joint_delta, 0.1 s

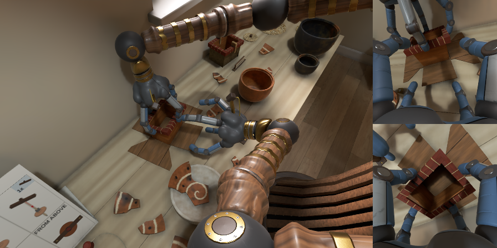R joints 15 65 -75 57 72 -98 49, 767 -71 106, -25 5 -97, 95 -16 -25, 110, tips 0 -65 178, 78 0 178, -1 65 179, -79 0 179. L joints 16 73 -130 115 -6 -91 -124, 629 -62 110, 89 -15 -43, 4 -92 40, 146, tips 0 83 179, 82 0 179, 0 -82 179, -82 0 179. Torso joints 412. Base. Camera 546 334 720, 17 -53 -83, -96 -29 -2

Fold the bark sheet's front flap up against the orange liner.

R495499500488503499494485t500525494i454506491m499456486r546507491 L533471515486504541546501t500500500i500500500m500500500r500500500 T498 B500500500
